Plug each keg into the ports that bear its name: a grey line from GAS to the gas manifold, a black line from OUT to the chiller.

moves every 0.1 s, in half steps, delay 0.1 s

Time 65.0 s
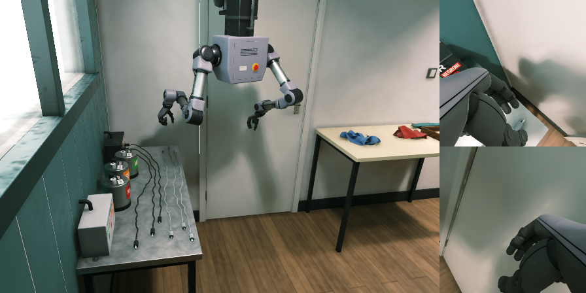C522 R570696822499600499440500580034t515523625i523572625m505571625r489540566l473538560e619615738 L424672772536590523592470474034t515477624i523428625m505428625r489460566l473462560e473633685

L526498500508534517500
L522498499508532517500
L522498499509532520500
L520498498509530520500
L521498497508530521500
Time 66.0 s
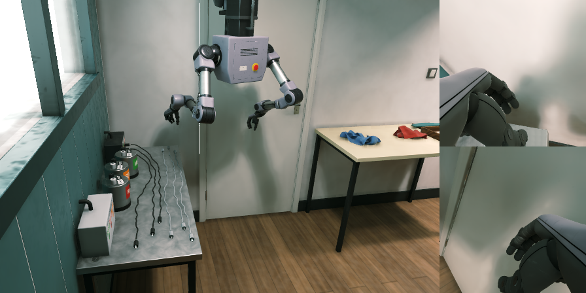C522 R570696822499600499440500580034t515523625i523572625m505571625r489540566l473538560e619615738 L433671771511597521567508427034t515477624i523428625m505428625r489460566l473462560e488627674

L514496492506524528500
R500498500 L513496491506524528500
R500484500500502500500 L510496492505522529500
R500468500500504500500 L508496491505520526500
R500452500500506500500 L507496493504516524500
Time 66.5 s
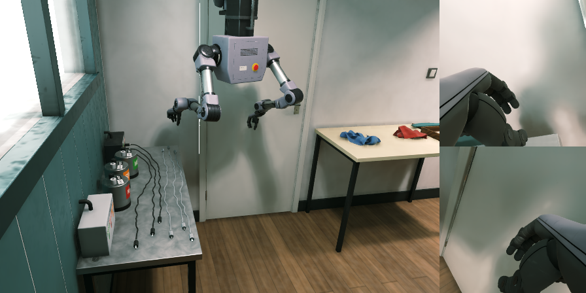C522 R570693822499600499441500581034t515523625i523572625m505571625r489540566l473538560e619614737 L435670769491596525547526416034t515477624i523428625m505428625r489460566l473462560e495622669

R500448500500508500500 L504496493502512520500
R500466500 L503498495501506513500
hold
L500500500
hold
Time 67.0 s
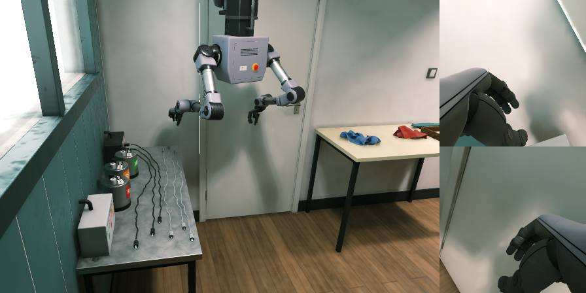C522 R570686822499600500444500583034t515523625i523572625m505571625r489540566l473538560e620612735 L435669768483595527539532414034t515477624i523428625m505428625r489460566l473462560e498621668

hold
R500500500 B499501503
B499504508
B498507513
L498500499 B498509519
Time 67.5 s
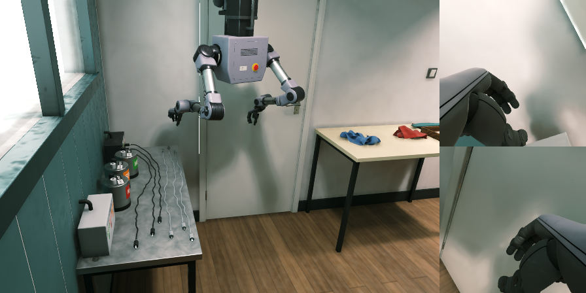C522 R567686822499600499442500582034t515523625i523572625m505571625r489540566l473538560e620612736 L434669765483595527541532414034t515477624i523428625m505428625r489460566l473462560e499621666

B497512525
B496514530
B495517536
B495519541
B494522546
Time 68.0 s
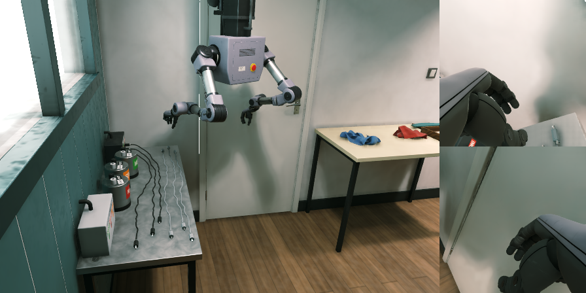C522 R553686819499600499433500575034t515523625i523572625m505571625r489540566l473538560e615612739 L427669747480595525550532420034t515477624i523428625m505428625r489460566l473462560e503621657

B494524550
B492526556
B492528559
B491530562
B490532568
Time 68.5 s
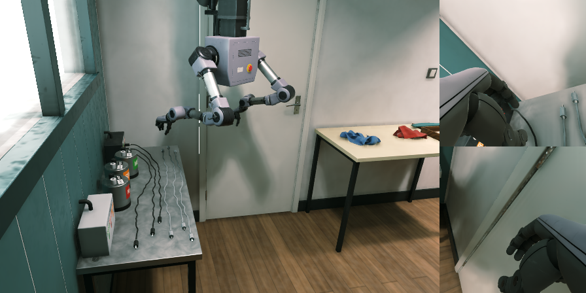C522 R529686810499600499420500560034t515523625i523572625m505571625r489540566l473538560e605612745 L420669715475595520565532431034t515477624i523428625m505428625r489460566l473462560e512620641

B490533571
B489535576
B489537579
B488538580
B487540584
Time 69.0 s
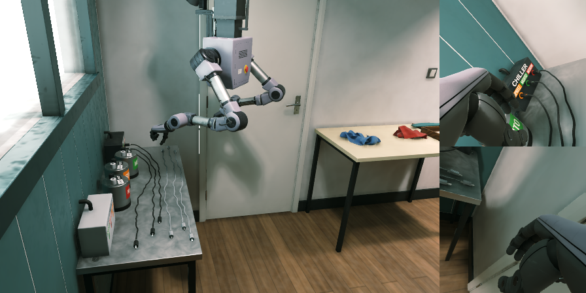C522 R501686791499600499407500536034t515523625i523572625m505571625r489540566l473538560e592612748 L421669670471595513581532451034t515477624i523428625m505428625r489460566l473462560e529620623

B487540586
B487541588
B486542591
B486542589
B486542589
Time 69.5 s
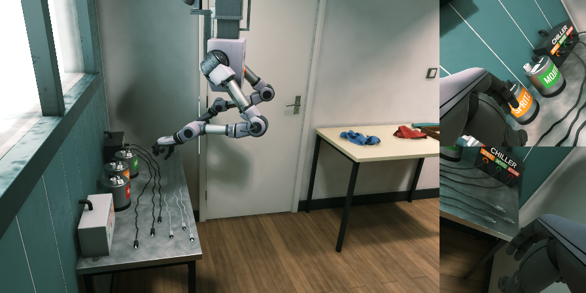C522 R475686760500600499400500505034t515523625i523572625m505571625r489540566l473538560e575612748 L438669620468595503592532479034t515477624i523428625m505428625r489460566l473462560e555620610

B487542590
B487542591
B486543592
B486543591
B486541588
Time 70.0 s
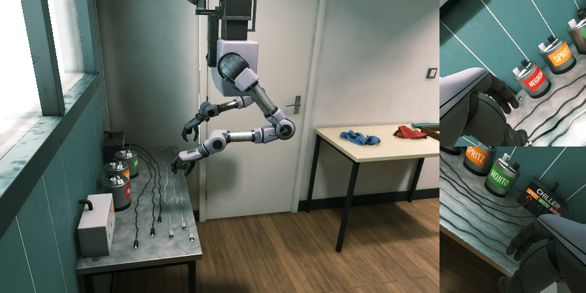C522 R461686721500600499404500473034t515523625i523572625m505571625r489540566l473538560e559612742 L470669577469595493594532510034t515477624i523428625m505428625r489460566l473462560e584620604

B486541589
B487540586
B488539584
B488537580
B488536578
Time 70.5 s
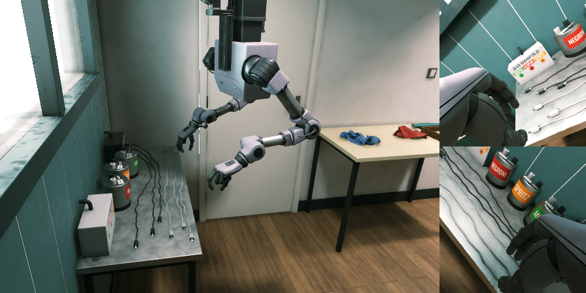C522 R459686683501600499416500445034t515523625i523572625m505571625r489540566l473538560e547612732 L511669548472595484587532538034t515477624i523428625m505428625r489460566l473462560e612620609

B489536577
B490535573
B490533569
B491531565
B492528560
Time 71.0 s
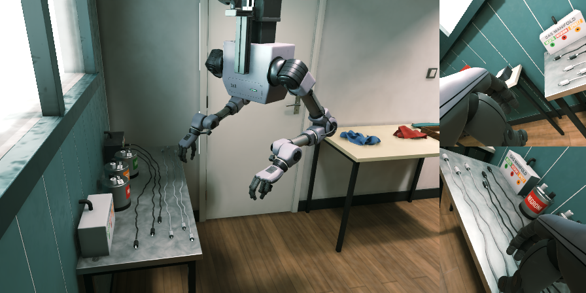C522 R467686651501600499433500426034t515523625i523572625m505571625r489540566l473538560e539612721 L552669534477595477574532559034t515477624i523428625m505428625r489460566l473462560e634620619

B492527558
B492524552
B493522547
B495520542
B496518537
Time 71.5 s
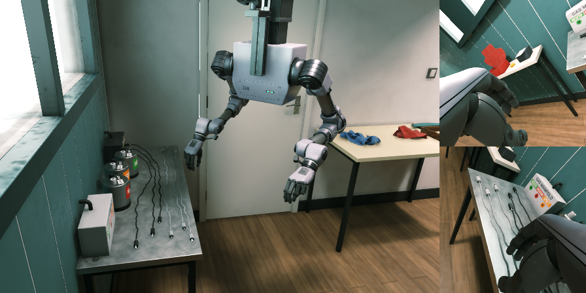C522 R477686631501600499448500415034t515523625i523572625m505571625r489540566l473538560e535612713 L582669531482595473562532571034t515477624i523428625m505428625r489460566l473462560e647620629

B496515533
B496513527
B497510521
B499507515
B499504510
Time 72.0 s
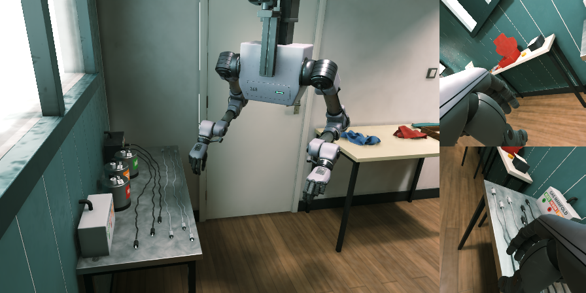C522 R483686621501600499456500410034t515523625i523572625m505571625r489540566l473538560e534612708 L597669531485595472556532577034t515477624i523428625m505428625r489460566l473462560e653621635

hold
hold
hold
hold
hold
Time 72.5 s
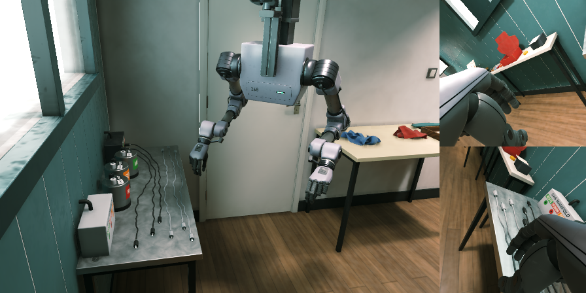C522 R483686620501600499456500410034t515523625i523572625m505571625r489540566l473538560e533612708 L598669531485595472555532577034t515477624i523428625m505428625r489460566l473462560e653621636

hold
R479512473503512499500
R458524446506524499500
R444528423507534497500
R444526420507536497500
R444522416507536497500
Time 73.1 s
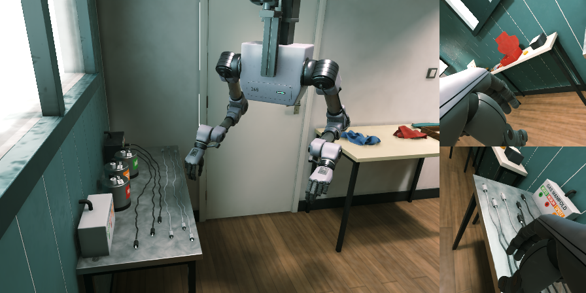C522 R475690609503600502441504419034t515522625i523572625m505571625r489540566l473538560e532627691 L598669531485595472555532577034t515477624i523428625m505428625r489460566l473462560e653621636

R447518411505536496500
R448514406504536498500
R448510406503536499500
R451508405501534498500
R449506404501532498500
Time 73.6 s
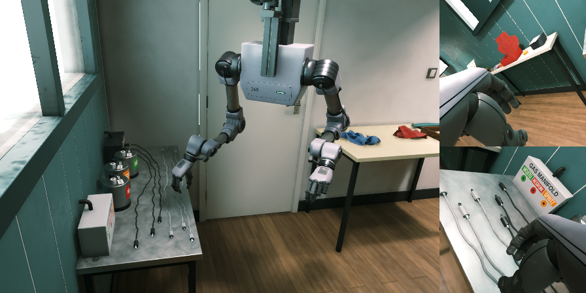C522 R462694586507600504419508442034t515522625i523572625m505571625r489540566l473538560e525640661 L598669531485595472555532577034t515477624i523428625m505428625r489460566l473462560e653621636

R449504407500530500500
R448502406500528500500
R445502407499528502500
R444502408498526503500
R443506410498526503500
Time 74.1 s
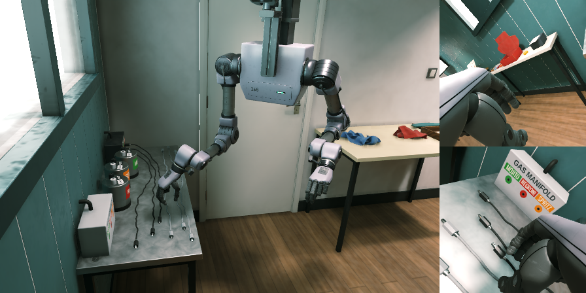C522 R448696562509600502407509465034t515522625i523572625m505571625r489540566l473538560e513642633 L598669531485595472555532577034t515477624i523428625m505428625r489460566l473462560e653621636

R445512414498524503500
R449526423499522506500
R461540438499518506500
R477552462498512503500
R491552485
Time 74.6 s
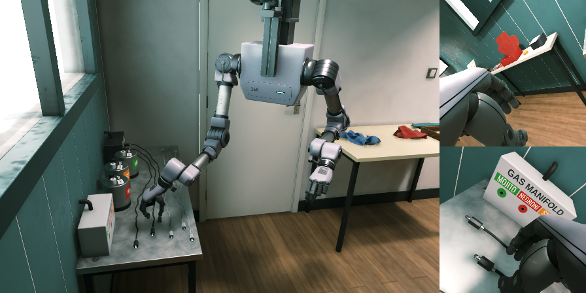C522 R435702542506600499401505484034t515522625i523572625m505571625r489540566l473538560e502635612 L598669531485595472555532577034t515477624i523428625m505428625r489460566l473462560e653621636

R500536500
hold
hold
hold
hold
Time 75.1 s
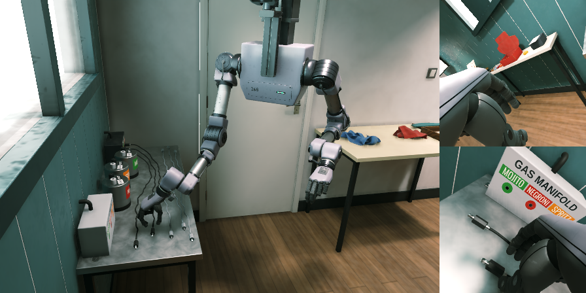C522 R435708541505600498401505485034t515522625i523572625m505571625r489540566l473538560e501635610 L598669531485595472555532577034t515477624i523428625m505428625r489460566l473462560e653621636

hold
R500512500t500504500i500497500m500497500
R500524500500502500500t500506499i500498500r500500499
R498530499t502521494i499490498m500490497r500500498l500500498
R498532499t500501500i500498500m500498500r500500499l500500499
R500528500t500506499i500496499m500496499
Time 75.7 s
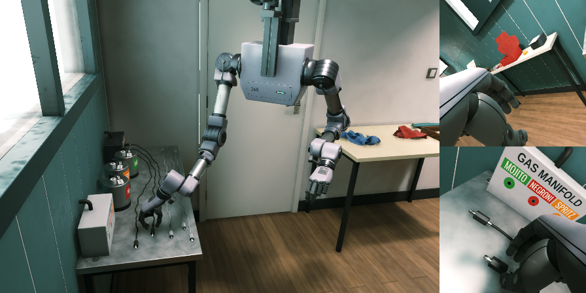C522 R435712541505600498401505486014t516536622i522565624m505564624r489540565l473538559e499633608 L598669531485595472555532577034t515477624i523428625m505428625r489460566l473462560e653621636

R502522501t499490503i500502501m500503502r500500501l500500501
Rm500502501
Ri500502501
Rt500498500m500503501
Ri500503501m500503501
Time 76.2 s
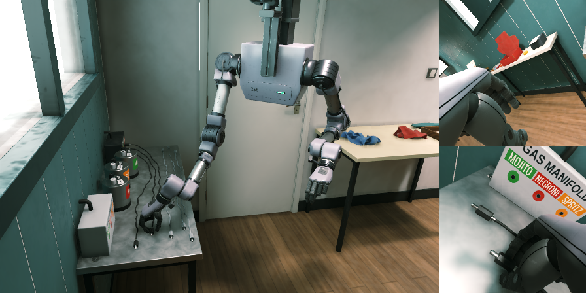C522 R435716541505600498401505486024t515527625i522565625m505565625r489540566l473538559e498633607 L598669531485595472555532577034t515477624i523428625m505428625r489460566l473462560e653621636

Rt500504500i500500501m500500501
R500504500t500506500i500496501m500496501
Ri500495500
Rt500505500i499494500m500495500
Rt500500499i500499500m500495500
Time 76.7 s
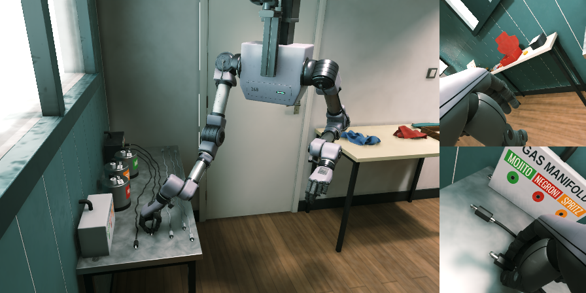C522 R434716540505600498401504486016t515531625i522562626m505562625r489540566l473538559e498632607 L598669531485595472555532577034t515477624i523428625m505428625r489460566l473462560e653621636

Rm500495500
Rt501508498i500495498m500498499
Rt502520495i499489497m500495497r500500498l500500498
Rt503530489i499485494m500490494r500500497
Rt504530487i499483493m500487493r500500497l500500497
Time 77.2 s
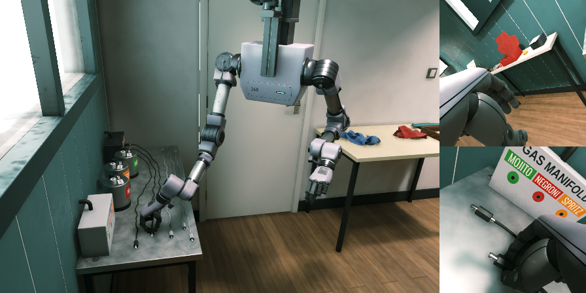C522 R434716540505600498401504486012t514533624i522561626m505559625r489540565l473538558e498632607 L598669531485595472555532577034t515477624i523428625m505428625r489460566l473462560e653621636

Rr500500497
Ri499483494r500500497l500500498
Rr500500497l500500498
Rr500500497l500500498
hold
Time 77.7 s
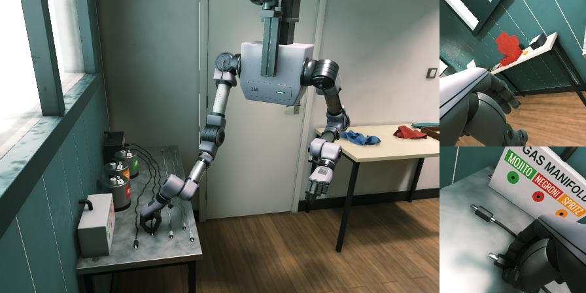C522 R434716540505600498401504486011t514534624i522561626m505558625r489540560l473538555e498632607 L598669531485595472555532577034t515477624i523428625m505428625r489460566l473462560e653621636

Rt504529488r500501497l500501498
hold
hold
R496484510503500499500i499482494m500487494r500501499l500501498
R488464523505502503500
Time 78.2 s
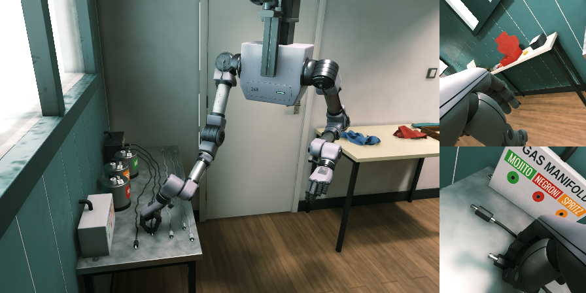C522 R434716541505600498401505486011t513534624i522561626m505558625r488541556l473539552e498633608 L598669531485595472555532577034t515477624i523428625m505428625r489460566l473462560e653621636

R475458551510504506500t504527489i499484494m500488494r500502499l500501499
R469466580514504508500t504523492i499485495m500489496l500501499
R466476599518504509500t505526490i499484494m500488495
R465486605518504509500t505529488i499483493m500487493
R466490604520502510500t505531487i498482493m500486493
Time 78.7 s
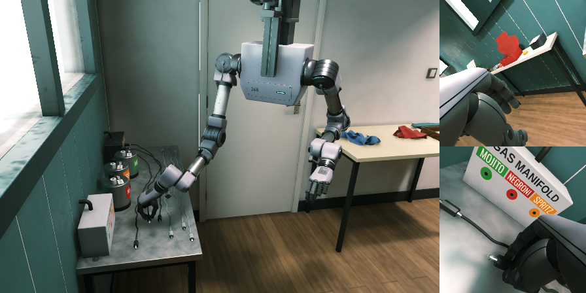C522 R428707559499600509401500489011t513533624i522560626m505558625r488543555l472540550e499639623 L598669531485595472555532577034t515477624i523428625m505428625r489460566l473462560e653621636

R469492606519502512500
R471492607519502512500t505528489i499484494m500488494
R472490605519502512500t504523492i499486495m500490495
R472488605521502511500
R475486605521500511500
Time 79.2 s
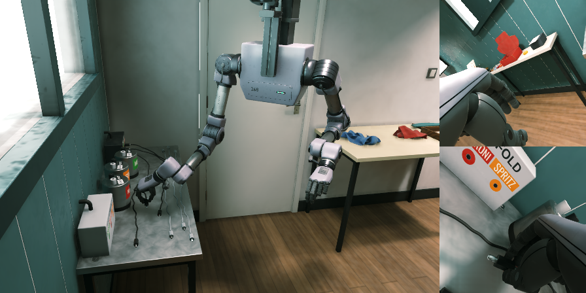C522 R419704586489596525401492490011t513533624i522560626m505558625r488543555l472540550e498641642 L598669531485595472555532577034t515477624i523428625m505428625r489460566l473462560e653621636

R476484607522500514500
R476480607522498514500
R475476605524498515500
R476472603524496515500
R478468599524496515500
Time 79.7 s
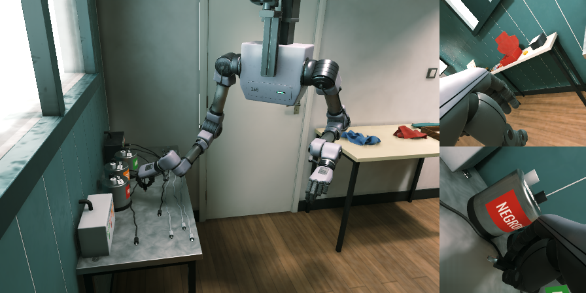C522 R413699614478588543403482486011t513532624i522559626m505558625r488543555l472540550e495639662 L598669531485595472555532577034t515477624i523428625m505428625r489460566l473462560e653621636

R479464598525494516500
R478458595527492517500
R479452598529490518500
R479448591530488516500
R479446586530486516500
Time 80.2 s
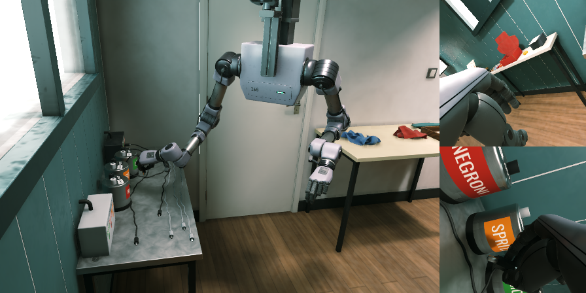C522 R407687640462571559407473474011t513532624i522559626m505558625r488543555l472540550e491630683 L598669531485595472555532577034t515477624i523428625m505428625r489460566l473462560e653621636

R480446577529484518500
R480446570531482519500
R480448558530480516500
R483450550530478516500
R484456542528478515500
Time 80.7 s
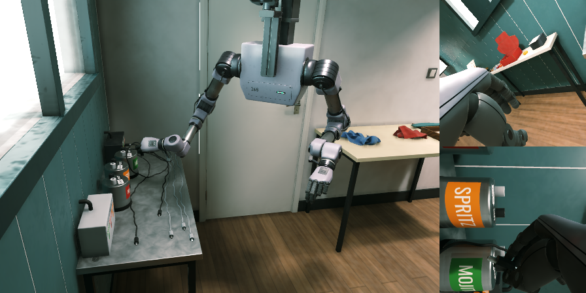C522 R401673658443548567418470452011t512532624i522559626m505558625r488543555l472540550e484615700 L598669531485595472555532577034t515477624i523428625m505428625r489460566l473462560e653621636

R484462537528478515500
R484466530528476512500
R483468527528474512500
R482474522527472510500
R481480516525472509500
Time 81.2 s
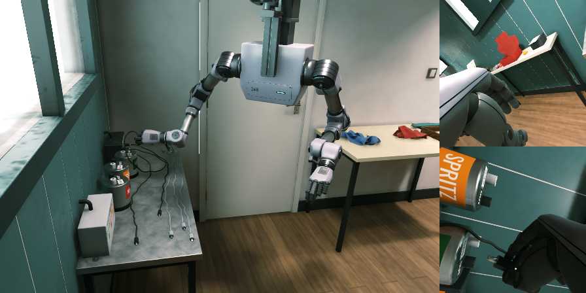C522 R396662666424523561435475428011t512532624i522559626m505558625r488543555l472540550e476601708 L598669531485595472555532577034t515477624i523428625m505428625r489460566l473462560e653621636

R478484512525472509500
R475488510524472508500
R467496512525470506500
R454502516523470505500
R437508522520474503500
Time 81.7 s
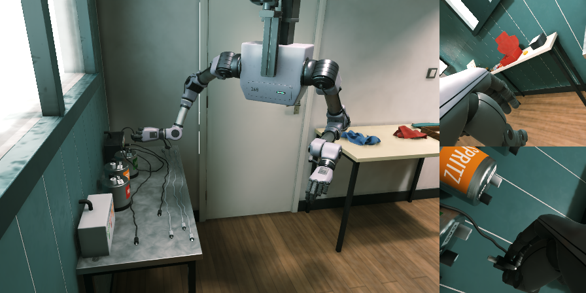C522 R388659669409506542457490410011t512532624i522559626m505558625r488543555l472540550e468591709 L598669531485595472555532577034t515477624i523428625m505428625r489460566l473462560e653621636

R426514527516482501500
R430516529513490499500t505525491
R445514527507498497500t505528489i499485494m500488494
R471508517t506531488i499483494m500487494
Rt505529489i499484494m500488494
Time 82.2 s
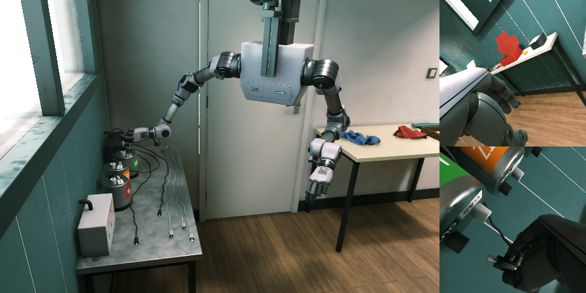C522 R372662675405502532468501405011t512533624i521559626m505558625r488543555l472540550e464592705 L598669531485595472555532577034t515477624i523428625m505428625r489460566l473462560e653621636

R500502500t505523492i499487496m500490496
Rt505524491i499486495
hold
Rm500489495
hold
